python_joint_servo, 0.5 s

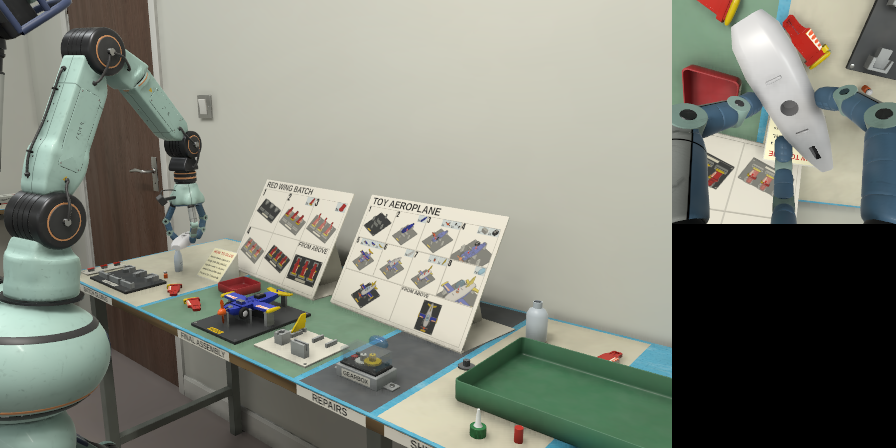R joints -15 9 118 -3 44 -55, 374 101 152, 0 0 -100, 31 95 0, 49, tips 0 -29 146, 33 18 146, -27 15 146. Torso joints 239. Base. Camera -506 -1278 518, 71 67 -21, 68 -73 -2
arm.servo_j([-0.260, 0.156, 2.056, -0.060, 0.772, -0.951])
arm.gripper.move(0.049)
arm.move_thumb(0.000, -0.029, 0.146)
arm.move_index(0.033, 0.018, 0.146)
arm.move_middle(-0.027, 0.015, 0.146)
torso.move(0.239)
base.move(0.000, 0.000, 0.000)

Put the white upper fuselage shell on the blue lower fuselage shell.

arm.servo_j([-0.259, 0.157, 2.055, -0.059, 0.772, -0.953])
arm.gripper.move(0.034)
arm.move_thumb(0.001, -0.029, 0.145)
arm.move_index(0.018, 0.014, 0.142)
arm.move_middle(-0.018, 0.015, 0.143)
base.move(-0.019, -0.070, 0.003)
